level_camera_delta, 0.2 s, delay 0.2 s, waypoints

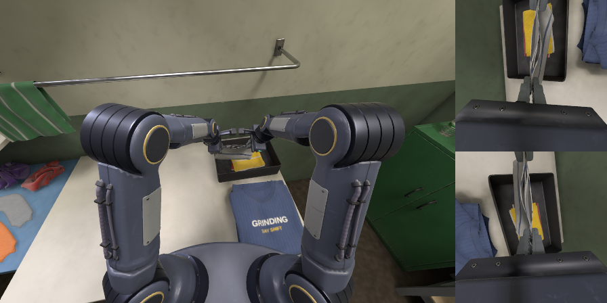R 102 553 521, -25 88 41, -5 -44 90, 4. L -34 552 514, 21 87 44, 4 44 -90, 5. Base. Head 0 49. Camera 1603, 0 75 66, 100 0 0

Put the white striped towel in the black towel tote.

R522499515498504500501 L521499510503496500501 B500500500 E501500
